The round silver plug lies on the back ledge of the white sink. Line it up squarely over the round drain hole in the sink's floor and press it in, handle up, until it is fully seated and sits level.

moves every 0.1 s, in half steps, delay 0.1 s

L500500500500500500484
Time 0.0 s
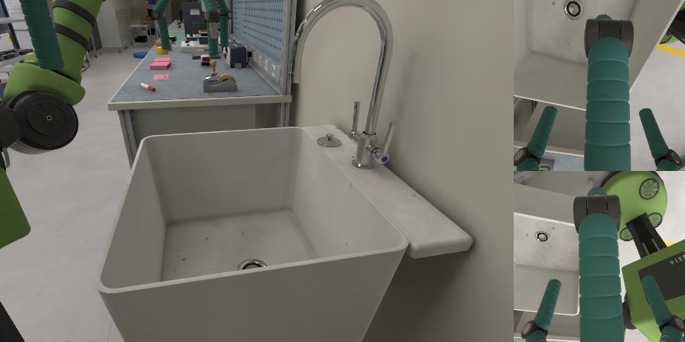C529 R460510285500600500445500416102e399484274 L479517376500600500445500417102e424487411

L486510510498490498500e490516521
L467526527499474494470e477542551
L464550553497460491500e467566573
L481570582496450489479
L514582602496446489500
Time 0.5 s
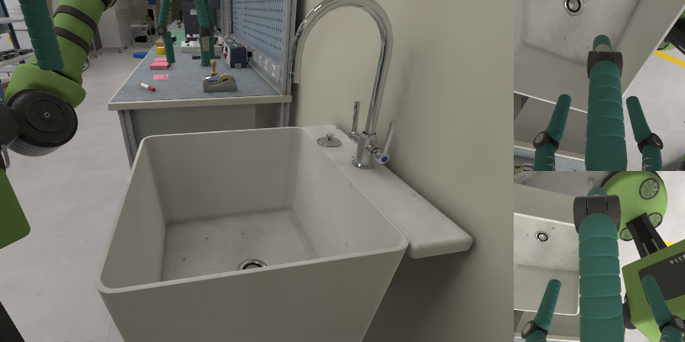C529 R460510285500600500445500416102e399485274 L475522382504600499459501409059e420494420

L550584608496444489481
L576582607498444489500
L595578604498444487500
L606572602498444487500
L614570600498444487500e537522509
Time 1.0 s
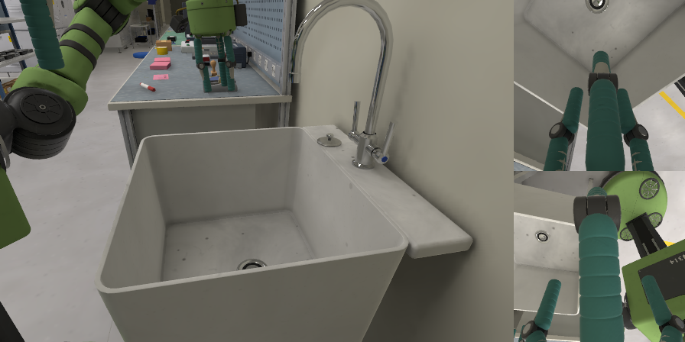C529 R461510285500600500445500416102e399485274 L485536400511599498490500401040e419503427

L619568596498444487500e548518502
L624566593499444486500e559516498
L626566589499444486500e570520494
L627564588499444486500
L629564584499444486500
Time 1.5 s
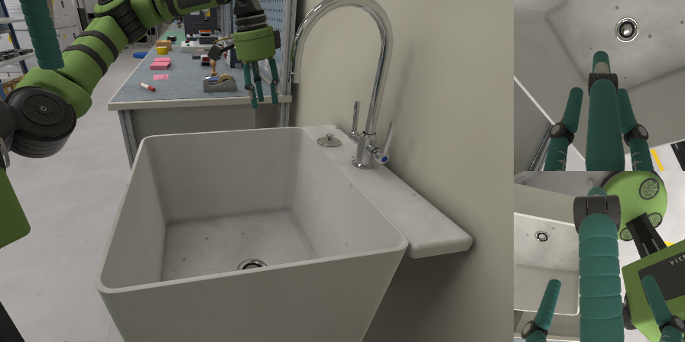C529 R460510285500600500445500416102e399484274 L510549418519598502528496404040e431508428

L632564580499444486500
L629560574499446486500
L620556566498450487500
L609554560498454487500
L596550552498458489500
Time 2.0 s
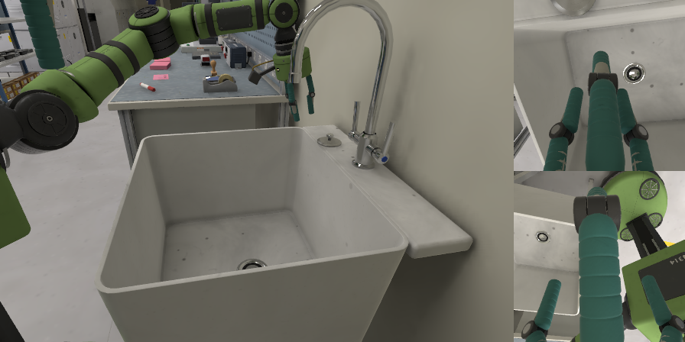C529 R461510285500600500445500416102e399484274 L533560431524597507558491419040e449516423

L586546544500460490500
L579542538500460490500
L574538531500458490500
L570534527498454487500
L554526518498462489500
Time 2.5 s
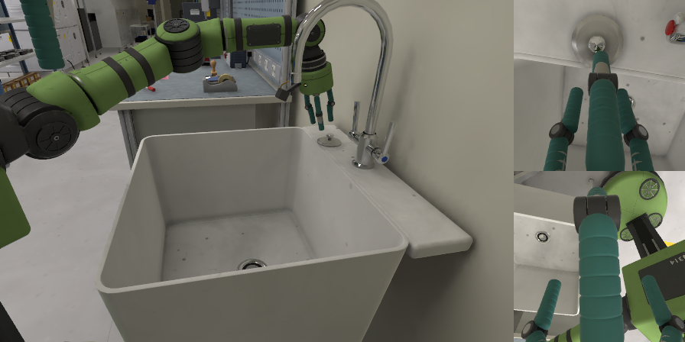C529 R460510285500600500445500416102e399484274 L547568438527595513577487437040e464520413

hold
hold
L508502501
L504500501500498498500
hold
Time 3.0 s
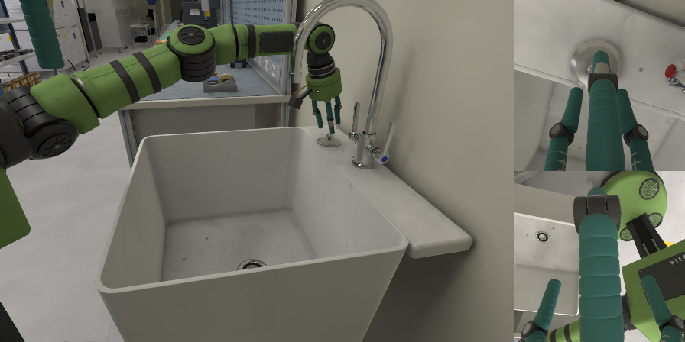C529 R460510285500600500445500416102e399484274 L551570439529595515582484446040e469523408

hold
hold
L499520504
L499538508500500500496
L502552511
L506550509500500500491
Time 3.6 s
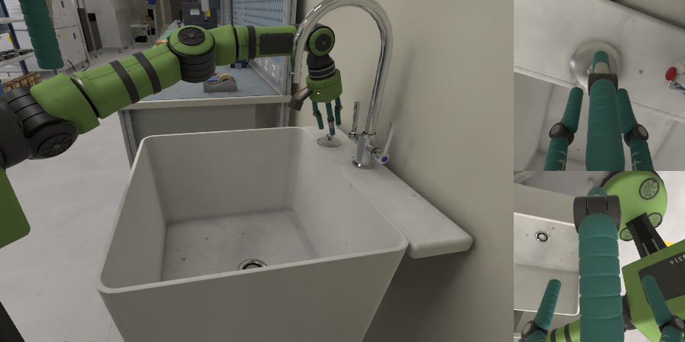C529 R460510285500600500445500416102e399484274 L551572439529594515583484446039e469523409

L507536505
L506522503
hold
hold
hold
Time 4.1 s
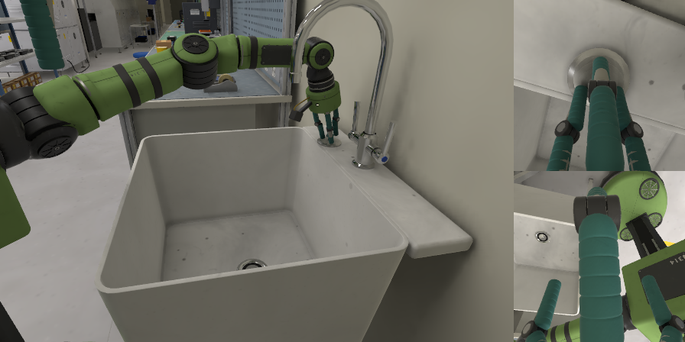C529 R460510285500600500445500416102e399484274 L552578441529594515583484446030e470527409

L502504500500500500490
L502502500500500500490
L502504500500500500490
L500504500500500502490
L500502500500500500490
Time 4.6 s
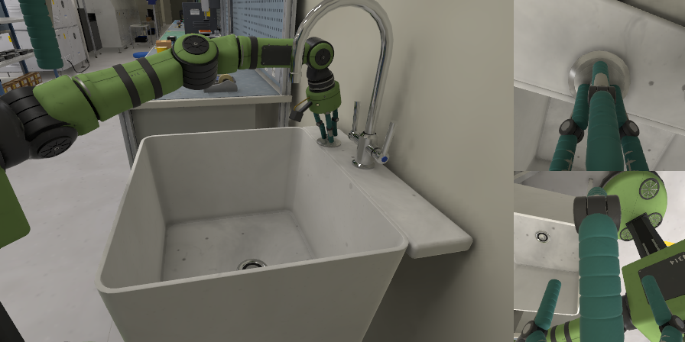C529 R460510285500600500445500416102e399484274 L552578441529594516582483446021e470527409

L500502500500500500490
hold
hold
hold
hold
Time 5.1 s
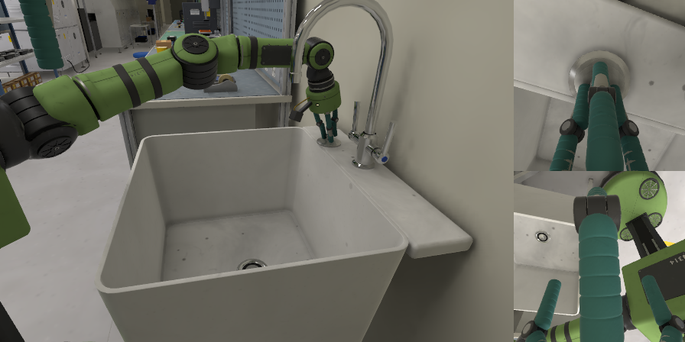C529 R460510285500600500445500416102e399484274 L552578441529594516582484446020e470527409

L490486498
L478470496
L465456494
L453450490e441484559
L446452486e437488560
L442462482e431490557
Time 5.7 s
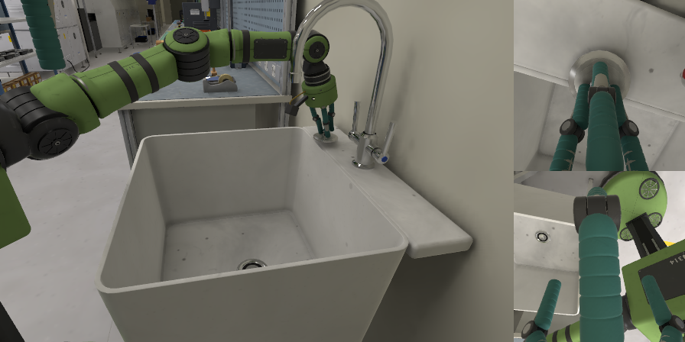C529 R461510285500600500445500416102e399484274 L548574440529594516582483446020e464523414

L441472477e428480548
L435482474e430466538
L431486476e427458532
L418498469e420450528
L402516458
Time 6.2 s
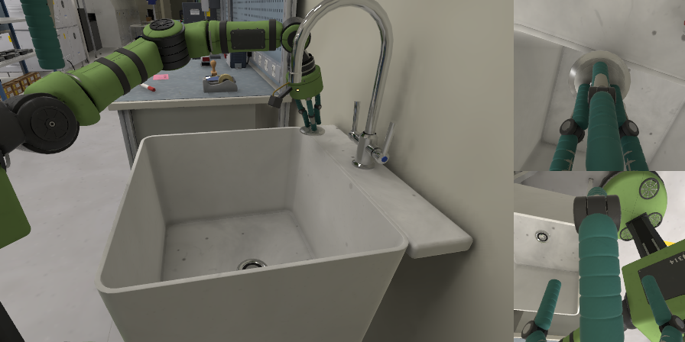C529 R460510285500600500445500416102e399485274 L536568436530594516582483446020e448517424

L390542446
L388566435
L395586429
L408602425497498504500
L422612425
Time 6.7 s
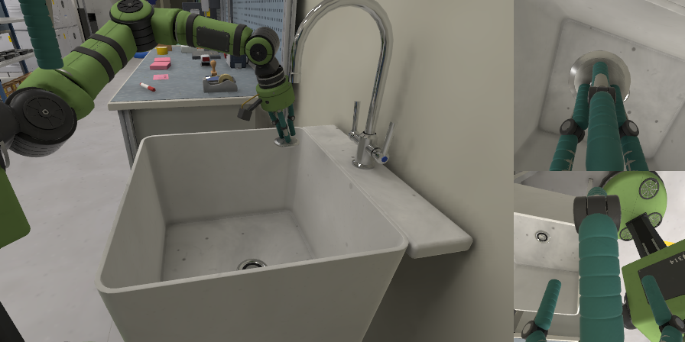C529 R460510285500600500445500416102e399485274 L518577425530594516582483446020e432510428

L434620425
L444624427
L452628428
L460632430
L465634433e563546497
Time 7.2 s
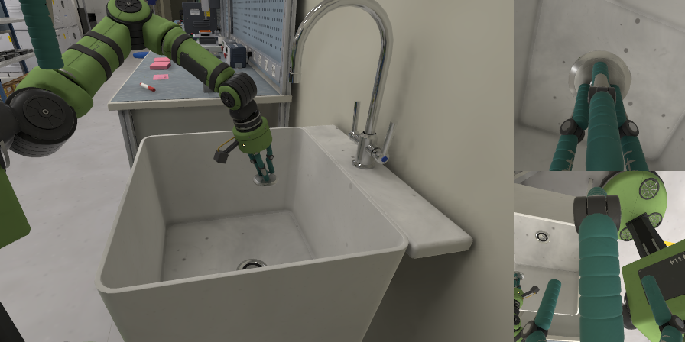C529 R460510285500600500445500416102e399484274 L507597414529594516583484447020e433510428

L471638436
L474640439
L478642443
L483644448
L487638457
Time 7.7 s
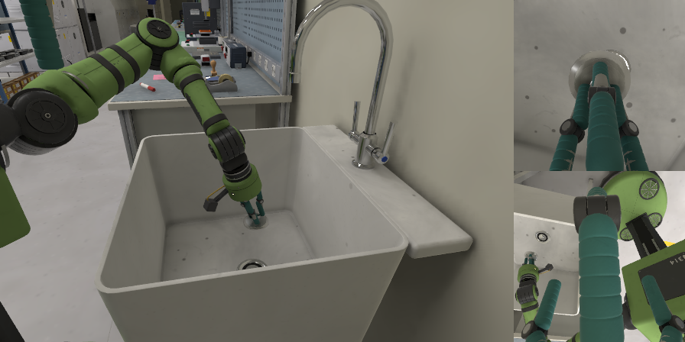C529 R460510285500600500445500416102e399484274 L501622402528595516583484447020e446523428

L490630466
L492612474
L495590485
L497564491
hold
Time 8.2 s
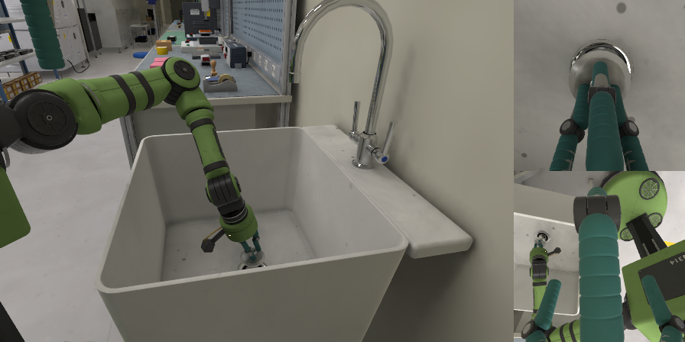C529 R461510285500600500445500416102e399484274 L500646396528595516583484447020e455542426

hold
hold
L498502500
hold
hold
L500512498
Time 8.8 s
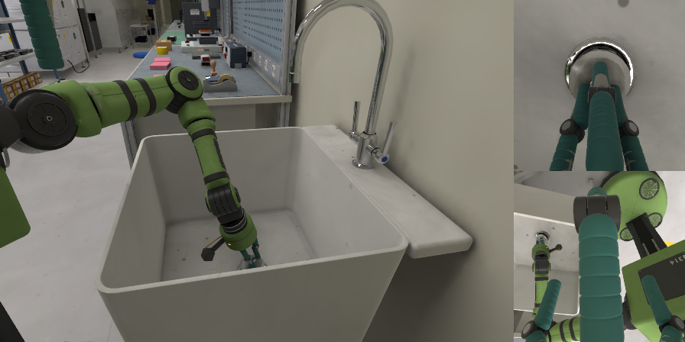C529 R460510285500600500445500416102e399484274 L499650395528595516583484447020e456546425

L501522496
L503530496
L502530498
L500526500
L500520500
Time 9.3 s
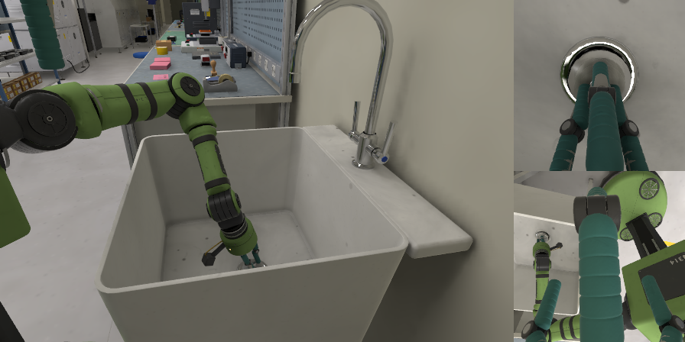C529 R461510285500600500445500416102e399484274 L500655395528595516583484447020e456549425

L498516500
L498514498
hold
hold
hold
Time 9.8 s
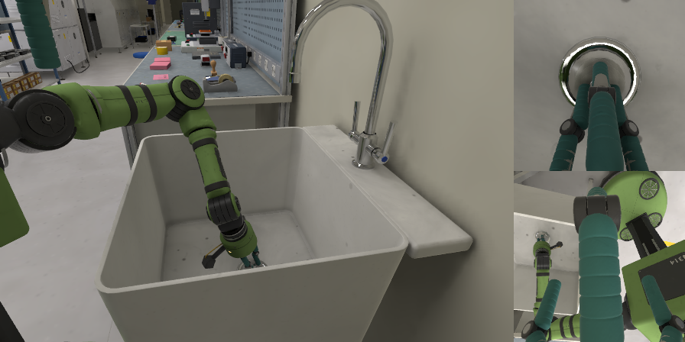C529 R460510285500600500445500416102e399484274 L500656395529594516583484447020e457551424

hold
L498506500
L500500500498500500510
L500498500498500500506
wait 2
L500496500
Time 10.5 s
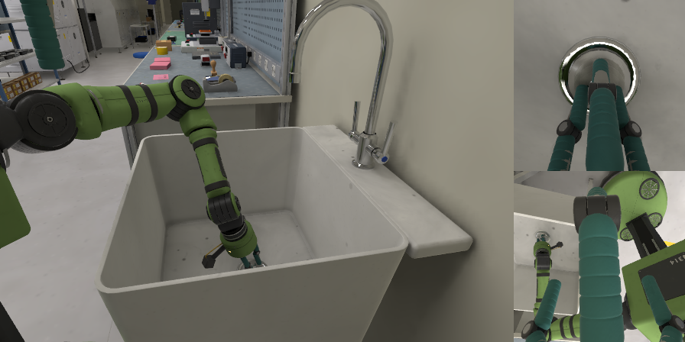C529 R460510285500600500445500416102e399484274 L500656395529595515583484447026e457550424

L496484497
L491468494500500500528
L480442488
L471418483500500500540
L458396476500500500530
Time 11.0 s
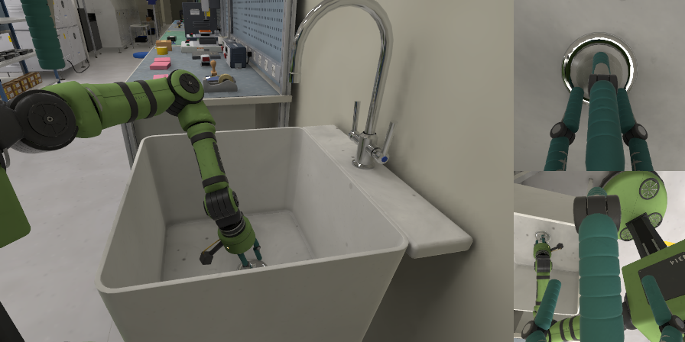C529 R461510285500600500445500416102e399484274 L497649393529595515583483447062e455545426

L450386473500500500519
L448392471
L452408473
L467438482
hold
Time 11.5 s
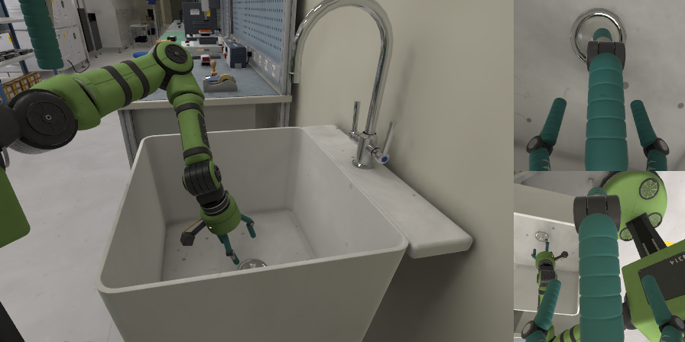C529 R460510285500600500445500416102e399484274 L489630389529594515583483447081e450530428

L491488496
hold
hold
hold
hold
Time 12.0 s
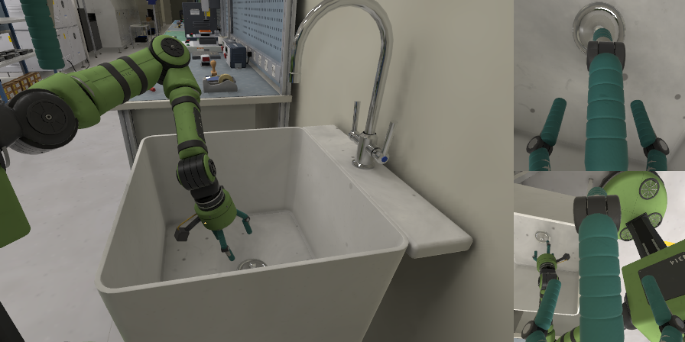C529 R460510285500600500445500416102e399484274 L488629388529595515583483447081e450529428

hold
hold
hold
hold
hold
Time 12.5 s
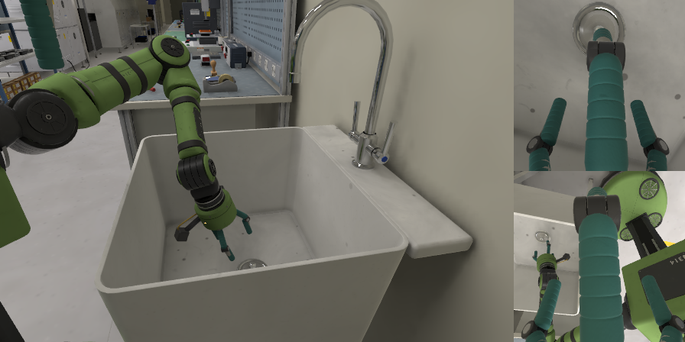C529 R460510285500600500445500416102e399484274 L488629388529595515583483447081e450529428

done
